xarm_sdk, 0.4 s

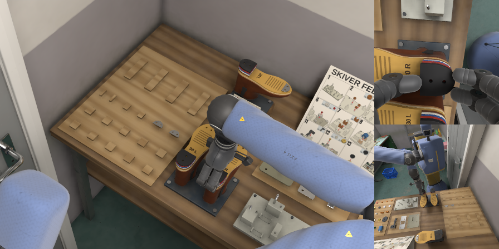R 559 -307 176, 1 0 -100, -96 28 -1, 41, tips 0 -32 159, 15 31 161, -15 31 160. Base. Camera -167 -329 1384, 58 10 -81, 28 -96 8
arm.set_servo_cartesian([559.2, -307.4, 175.6, -179.6, 0.1, -106.1])
arm.set_gripper_position(228)
arm.move_thumb(0.0, -32.4, 159.5)
arm.move_index(15.2, 31.0, 160.5)
arm.move_middle(-15.2, 31.2, 160.4)
base.move(0.0, 0.0, 0.0)

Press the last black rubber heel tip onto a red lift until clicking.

arm.set_servo_cartesian([559.0, -306.2, 169.3, -179.6, 0.1, -106.6])
arm.set_gripper_position(145)
arm.move_thumb(0.0, -24.2, 156.2)
arm.move_index(15.2, 23.7, 158.0)
arm.move_middle(-15.2, 24.7, 158.3)
